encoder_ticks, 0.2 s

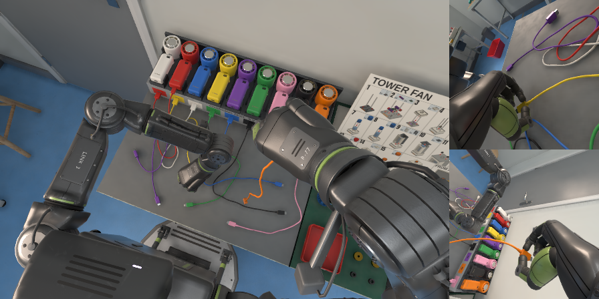R joints 147 45 -76 86 123 -94 -26, 345 -172 545, 52 -10 -85, 21 98 1, 2, tips 18 35 107, 18 58 108, 7 45 63, -10 43 56, -22 42 51. L joints 94 7 -106 95 116 -98 -145, 329 22 22, -3 -12 -99, 66 -75 7, 3, tips 18 -34 107, 19 -57 108, 6 -45 63, -10 -42 56, -22 -41 51. Torso joints 329. Base. Camera 167 -133 951, 30 10 -95, 35 -94 1
3717,2556,1185,3030,3443,983,1755,2,18,35,107,18,58,108,7,45,63,-10,43,56,-22,42,51,3117,2129,843,3131,3373,936,394,3,18,-34,107,19,-57,108,6,-45,63,-10,-42,56,-22,-41,51,329,0,0,2048

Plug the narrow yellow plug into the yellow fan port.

3717,2556,1185,3030,3443,983,1755,1,19,46,101,20,47,101,7,44,63,-10,43,56,-21,41,52,3107,2144,819,3157,3352,920,385,0,19,-42,102,20,-48,103,6,-45,63,-10,-43,56,-21,-41,51,329,0,0,2048
